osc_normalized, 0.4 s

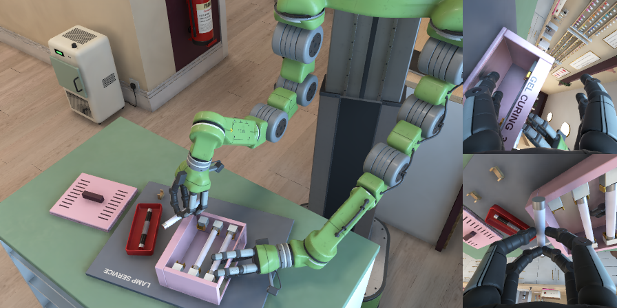R 546 -387 147, 25 -26 -93, 54 84 -9, 10, tips 18 -11 146, 18 15 146, -18 8 145, -18 -2 144. L 660 -254 100, 46 -89 -1, 44 21 87, 126, tips 18 74 147, 18 -74 146, -18 -74 147, -18 74 147. Base. Camera 1236 15 1077, -68 -26 -69, -31 95 -4

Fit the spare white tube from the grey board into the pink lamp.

[0.212, 0.155, 0.037, 0.008, 0.008, 0.456, 1.00, 0.000, 0.000, 0.000, 0.000, 0.000, 0.000, 0.000, 0.000, 0.000, 0.000, 0.000, 0.000, 0.000, 0.000, 0.000, 0.000, 0.000, 0.000, -1.00, 0.000, 0.000, 0.000, 0.000, 0.000, 0.000, 0.000, 0.000, 0.000, 0.000, 0.000, 0.000, 0.000, 0.000, 0.000]
